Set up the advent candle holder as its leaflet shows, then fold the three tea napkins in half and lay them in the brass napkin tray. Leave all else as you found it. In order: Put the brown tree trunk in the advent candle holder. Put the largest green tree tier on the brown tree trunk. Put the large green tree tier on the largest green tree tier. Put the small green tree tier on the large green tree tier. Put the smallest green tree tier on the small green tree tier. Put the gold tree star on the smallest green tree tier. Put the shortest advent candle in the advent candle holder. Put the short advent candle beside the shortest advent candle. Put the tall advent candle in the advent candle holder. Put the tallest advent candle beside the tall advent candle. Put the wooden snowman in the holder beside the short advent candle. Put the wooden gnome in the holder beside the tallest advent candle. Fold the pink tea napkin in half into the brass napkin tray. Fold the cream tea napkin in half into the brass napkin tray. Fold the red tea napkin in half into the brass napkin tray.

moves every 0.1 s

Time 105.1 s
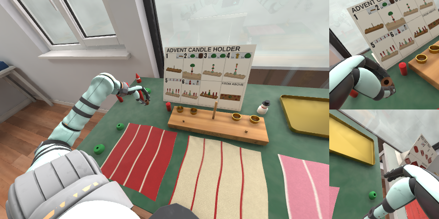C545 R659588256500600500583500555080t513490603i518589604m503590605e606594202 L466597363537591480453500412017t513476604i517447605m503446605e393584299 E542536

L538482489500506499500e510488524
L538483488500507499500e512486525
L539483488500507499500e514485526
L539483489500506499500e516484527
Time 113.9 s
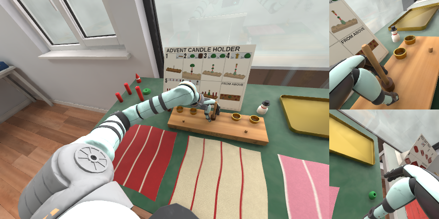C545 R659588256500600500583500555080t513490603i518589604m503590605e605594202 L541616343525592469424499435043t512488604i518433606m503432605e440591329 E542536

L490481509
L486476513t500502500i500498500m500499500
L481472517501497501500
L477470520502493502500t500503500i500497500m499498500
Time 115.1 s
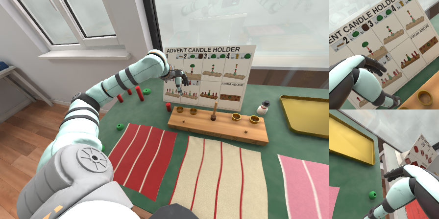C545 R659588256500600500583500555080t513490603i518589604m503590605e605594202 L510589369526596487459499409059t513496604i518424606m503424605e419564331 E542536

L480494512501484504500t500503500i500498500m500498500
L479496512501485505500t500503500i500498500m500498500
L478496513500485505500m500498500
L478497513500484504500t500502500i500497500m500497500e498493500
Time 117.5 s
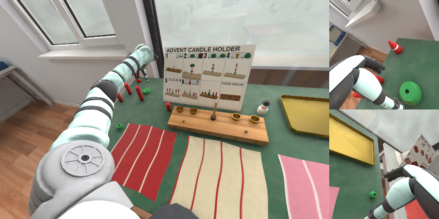C545 R659588256500600500583500555080t513490603i518589604m503590605e605594202 L451603421500600499579499438076t512505604i518417606m503416605e437561338 E542536

L500522499
L500515498501500500500
L500507498
hold
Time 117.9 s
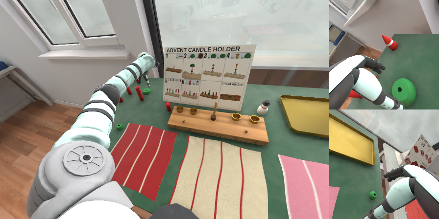C545 R659588256500600500583500555080t513490603i518589604m503590605e605594202 L451611422500600500579500438076t512505604i518417606m503416605e438565338 E542536

hold
L500498498
hold
hold
L500498498
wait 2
L500500498
L500502498
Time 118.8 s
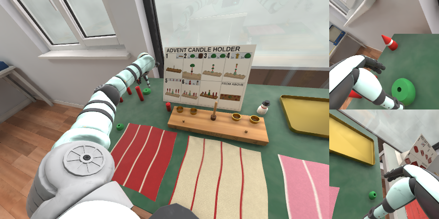C545 R659588256500600500583500555080t513490603i518589604m503590605e605594202 L451612422500600500579500438076t512505604i518417606m503416605e438565338 E542536

L500505497
L500508497
L500510498
L500512498
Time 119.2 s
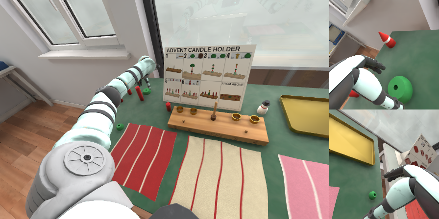C545 R659588256500600500583500555080t513490603i518589604m503590605e605594202 L451616421500600500579500438076t512505604i518417606m503416605e438567338 E542536

L500513497
L500513497
L500511498
L500508498500499500500
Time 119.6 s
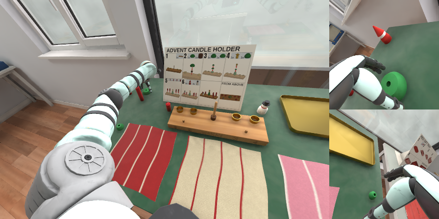C545 R659588256500600500583500555080t513490603i518589604m503590605e605594202 L451623421500600500579500438076t512505604i518417606m503416605e439570337 E542536

L500505497
L500503498
hold
hold
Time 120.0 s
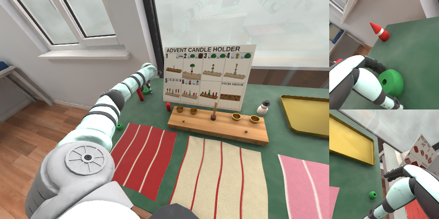C545 R659588256500600500583500555080t513490603i518589604m503590605e605594202 L451625421500600500579500439076t512505604i518417606m503416605e440571337 E542536

hold
Lt500494500i500504500m500505500
hold
Li500504500m500505500
Lt500495500i500503500m500505500
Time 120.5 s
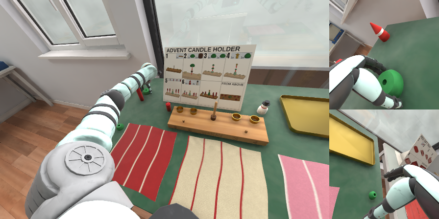C545 R659588256500600500583500555080t513490603i518589604m503590605e605594202 L451625421500600500579500439066t513499604i518421606m503421605e440571337 E542536

Lt500495500i500503500m500505500
Lt500494500i500503500m500505500
Lt500495500i500503500m500505500
Lt500495500i500503500m500505500
Lt500501500i500503500m501500500
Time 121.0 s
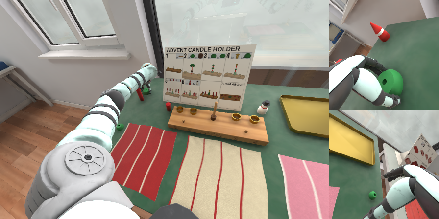C545 R659588256500600500583500555080t513490603i518589604m503590605e605594202 L451625421500600500579500439056t513494604i518425606m503427605e440571337 E542536

Lt500501500i500503500m500499500
Li500503500
Li500499500
Lt500494500i500501500m500502500
Lt500488500i500505500m500504500
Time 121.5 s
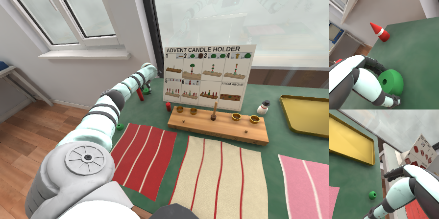C545 R659588256500600500583500555080t513490603i518589604m503590605e605594202 L451625421500600500579500439057t513495604i518426606m503426605e440571337 E542536

Lt501484499i499509499m500505499
Lt501486499
Lt501486499i499510499m500506499
hold
hold
Li500509500
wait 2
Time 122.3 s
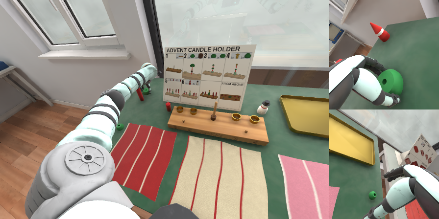C545 R659588256500600500583500555080t513490603i518589604m503590605e605594202 L451625421500600500579500439053t513493605i518427605m503427605e440571337 E542536

L500496498
L500494498
L499491498
L499487498
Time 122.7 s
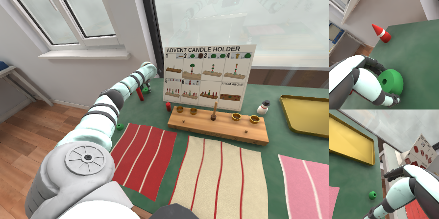C545 R659588256500600500583500555080t513490603i518589604m503590605e605594202 L451623421500600500579500439053t513493605i518427605m503427605e439570337 E542536

L500480498
L500472498
L500464498
L500458498
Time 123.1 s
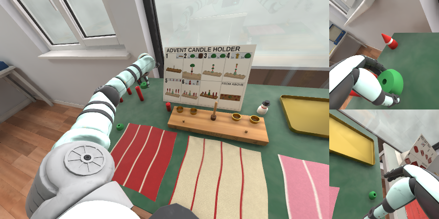C545 R659588256500600500583500555080t513490603i518589604m503590605e605594202 L451610421500600500579500439053t513493605i518427605m503427605e437566338 E542536

L500456498
L501456497
L504459492500502500500
L510465487500504500500e493486499
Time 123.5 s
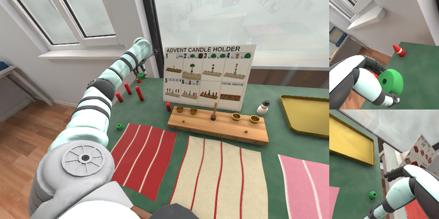C545 R659588256500600500583500555080t513490603i518589604m503590605e605594202 L453592419500600500578500437053t513493605i518427605m503427605e435559338 E542536

L515473481500509500500
L519482476500514500500
L522489472500515500500
L525492469499516500500
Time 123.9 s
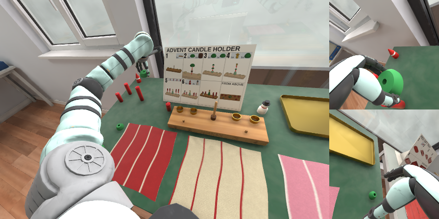C545 R659588256500600500583500555080t513490603i518589604m503590605e605594202 L462585408499600501563501423053t513493605i518427605m503427605e427554336 E542536

L526493468499516500500t500486499
L526494468499516500500
L526495468498516499500
L527495469498516499500
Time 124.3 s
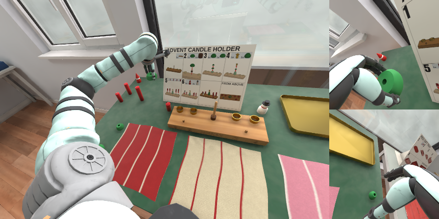C545 R659588256500600500583500555080t513490603i518589604m503590605e605594202 L474583395499600501542501409053t512493605i518427605m503427605e421552333 E542536

L528495470499516500500
L529496471499516499500
L530497471499516499500
L530498470499517499500
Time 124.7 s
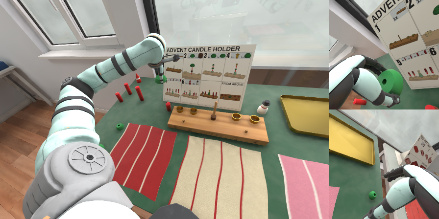C545 R659588256500600500583500555080t513490603i518589604m503590605e605594202 L487581382500600501519501402053t512493605i518427605m503427605e421551333 E542536

L531498471499517500500
L532498472499516500500e516513507
L533499473499516499500
L533499474500516499500
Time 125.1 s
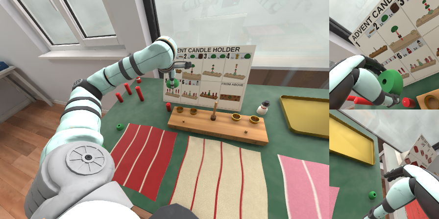C545 R659588256500600500583500555080t513490603i518589604m503590605e605594202 L501582370500600501494501400053t512493605i518427605m503427605e426555336 E542536

L533499473500516500500
L533499473499516500500
L532499474499516499500
L532499474500516499500e525516505
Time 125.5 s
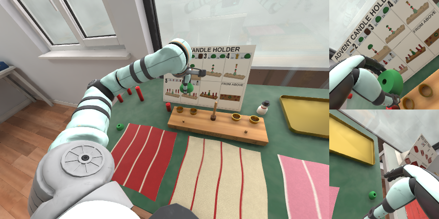C545 R659588256500600500583500555080t513490603i518589604m503590605e605594202 L514582360500600500472500404053t512493605i518427605m503427605e435559339 E542536

L532499474500516499500e528516505
L531499474500516500500e528514504
L531500476499515500500
L531502479499514499500
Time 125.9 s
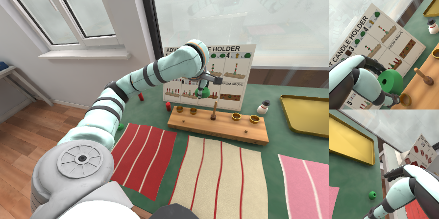C545 R659588256500600500583500555080t513490603i518589604m503590605e605594202 L530582348499600500448500415053t512493605i518427605m503427605e447564340 E542536

L528504482500512499500
L524505486500509499500
L518504489500506499500
L512503492500505500500
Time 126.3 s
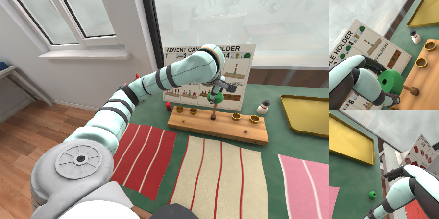C545 R659588256500600500583500555080t513490603i518589604m503590605e605594202 L539585343500600500438500422053t512493605i518427605m503427605e457568340 E542536

L506500496
hold
L499498500500500499500
hold
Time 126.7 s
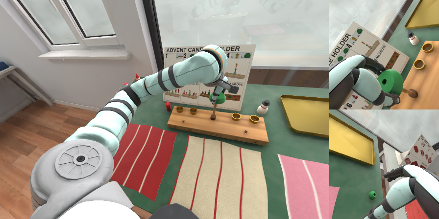C545 R659588256500600500583500555080t513490603i518589604m503590605e605594202 L541585342500600500436500423053t512493605i518427605m503427605e458569340 E542536

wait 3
L498499499
L498499500
hold
hold
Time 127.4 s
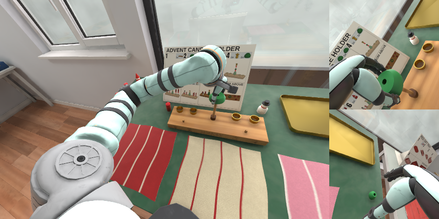C545 R659588256500600500583500555080t513490603i518589604m503590605e605594202 L541585342500600500436500423053t512493605i518427605m503427605e458569339 E542536

hold
L499500499500500501500
L499503500
L499504500499500501500
L499503499
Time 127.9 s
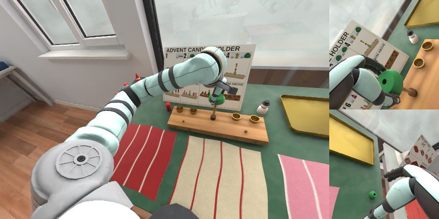C545 R659588256500600500583500555080t513490603i518589604m503590605e605594202 L541587343499600500436499423053t512493605i518427605m503427605e458570339 E542536

L499503499e502508497
L499503499
L499501499
L499501499
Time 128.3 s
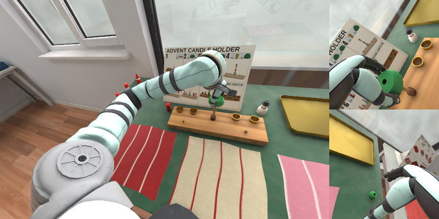C545 R659588256500600500583500555080t513490603i518589604m503590605e605594202 L541589343499600499436498423053t512493605i518427605m503427605e458572339 E542536

L499501499
L499502499
L499502499
L499501500
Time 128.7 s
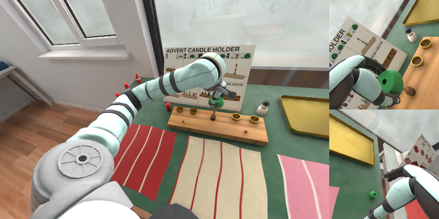C545 R659588256500600500583500555080t513490603i518589604m503590605e605594202 L541590343499600499436498423053t512493605i518427605m503427605e458573338 E542536

L499501500
L499502499
L499503499
L499503499
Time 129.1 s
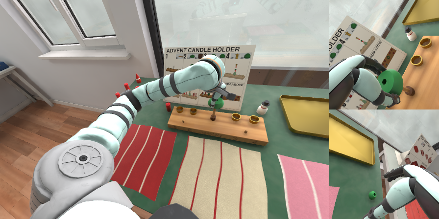C545 R659588256500600500583500555080t513490603i518589604m503590605e605594202 L541592343499600499436498423053t512493605i518427605m503427605e458574338 E542536

L499503499
L499503499
hold
hold
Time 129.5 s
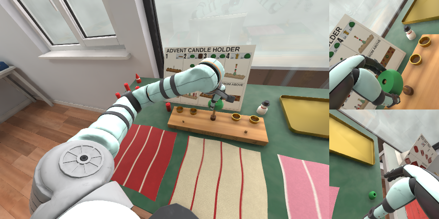C545 R659588256500600500583500555080t513490603i518589604m503590605e605594202 L541594343499600499436498423053t512493605i518427605m503427605e457575338 E542536

hold
L499500499
L499502499
L499503499
L499505499
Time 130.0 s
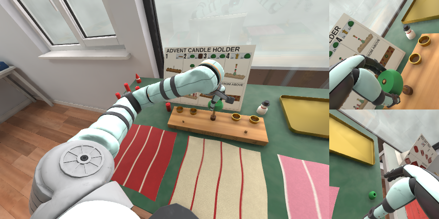C545 R659588256500600500583500555080t513490603i518589604m503590605e605594202 L541595343499600499436498423053t512493605i518427605m503427605e457576337 E542536

L499507499
L499509499
L499509499
L499509499
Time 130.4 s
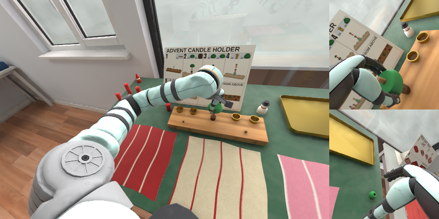C545 R659588256500600500583500555080t513490603i518589604m503590605e605594202 L541599343499600499436498423053t512493605i518427605m503427605e456579336 E542536

L499509499
L499509500
L499508500
L499506499
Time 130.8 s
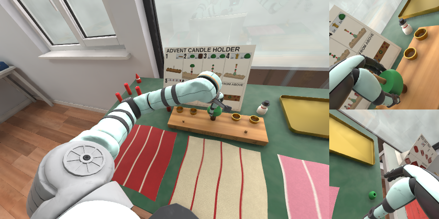C545 R659588256500600500583500555080t513490603i518589604m503590605e605594202 L541604343499600499436498423053t512493605i518427605m503427605e455582335 E542536

L499504499
L499502499
L499500499
hold
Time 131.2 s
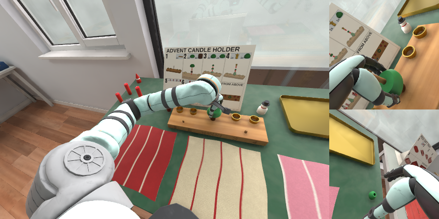C545 R659588256500600500583500555080t513490603i518589604m503590605e605594202 L541606343499600499436498423053t512493605i518427605m503427605e455583335 E542536

hold
Lt500493500i500505500m501503500
Lt500501500i500501500m500501500
Li500499500m500499500
Lt500501500i500498500m500498500
Lt500502500i500498500m500498500
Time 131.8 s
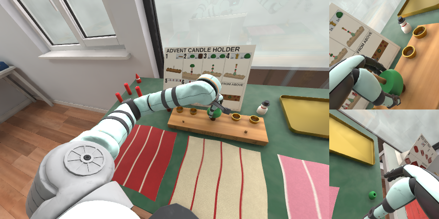C545 R659588256500600500583500555080t513490603i518589604m503590605e605594202 L541606343499600499436498423056t512495605i518426605m503426605e455583335 E542536

Lt500503500i500497500m500497500
Lt500506500i500495500m500495500
hold
hold
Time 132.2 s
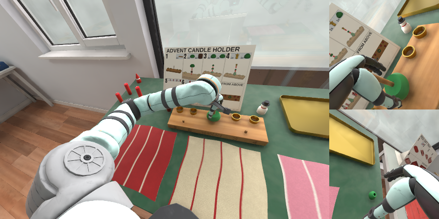C545 R659588256500600500583500555080t513490603i518589604m503590605e605594202 L541606343499600499436498423066t512499605i518421605m503421605e455583335 E542536

hold
hold
hold
L499492500
L499485500
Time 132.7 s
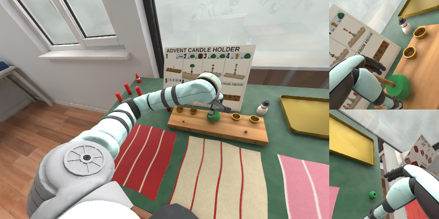C545 R659588256500600500583500555080t513490603i518589604m503590605e605594202 L541604343499600499436499423068t512501605i518420605m503420605e455582335 E542536

L499477499
L499470499
L499462499
L496459500e506478507
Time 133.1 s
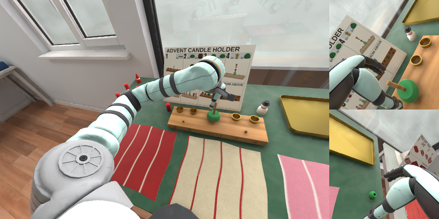C545 R659588256500600500583500555080t513490603i518589604m503590605e605594202 L541590343499600499436499423068t512501605i518420605m503420605e457574338 E542536

L481470503500499500500
L466486505i500501500
L458498507500499500500
L456504507500498500500
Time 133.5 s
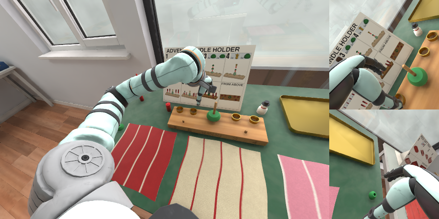C545 R659588256500600500583500555080t513490603i518589604m503590605e605594202 L526585345500600499437499422068t512501605i518421605m503420605e446568339 E542536

L455507507500498500500e455504489
L456507507m500501500
L456507508500498501500
L455507508
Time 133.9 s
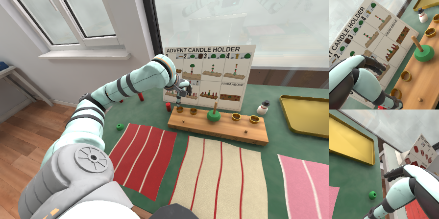C545 R659588256500600500583500555080t513490603i518589604m503590605e605594202 L507589349500600500439500421067t512501605i518421605m503421605e424568333 E542536

L455507507500498500500e457501476
L455507506i500501500e462508473
L455507506500498501500t501499500e466513471
L455507504e471517469
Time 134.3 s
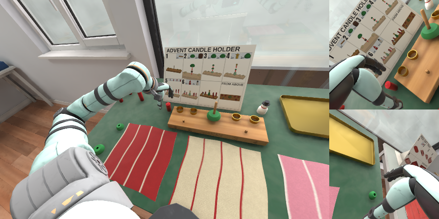C545 R659588256500600500583500555080t513490603i518589604m503590605e605594202 L490591352500600500441500419067t512501605i518422605m503421605e406571321 E542536

L455507503500498501500e474521467
L455507502e477522466
L455506500i500499500e480521465
L455506499501499501500e484520465
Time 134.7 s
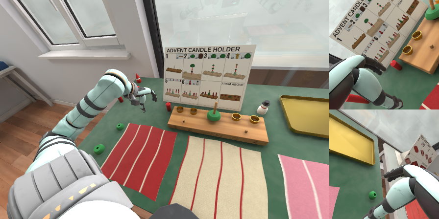C545 R659588256500600500583500555080t513490603i518589604m503590605e605594202 L468595353501600500442500419066t513500605i518421605m503421605e395581305 E542536

L455506498e487518464
L454506496500499501500e489515465
L454506495e491513466
L455506494e493512467
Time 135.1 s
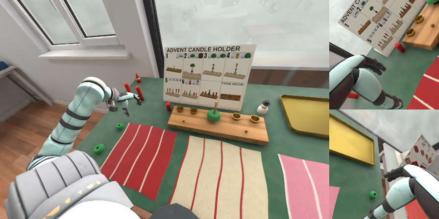C545 R659588256500600500583500555080t513490603i518589604m503590605e606594202 L450597352501600500443501418066t513500605i518421605m503421605e390588288 E542536

L455505493e495509468
L455505491e496508470
L455505491e497506472
L455506491e498505474
